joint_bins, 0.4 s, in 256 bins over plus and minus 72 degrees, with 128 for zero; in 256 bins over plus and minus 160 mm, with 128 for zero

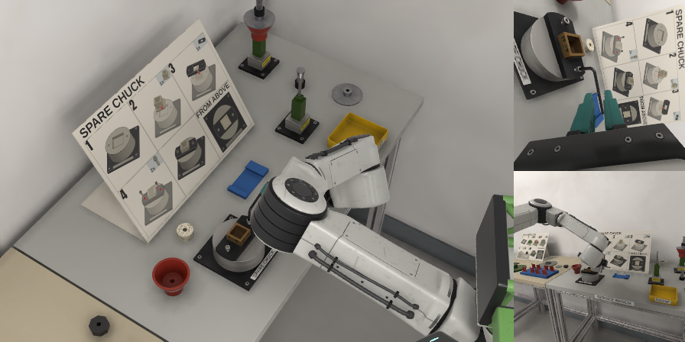R joints 12 107 115 112 -42 -90 -25, 740 -378 109, 85 -16 -49, 45 -24 86, 19. Torso joints 348. Base. Camera 614 553 1320, 11 -63 -77, -99 -17 0

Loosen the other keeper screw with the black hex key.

124 128 127 130 130 134 129 52 128 128 128 128
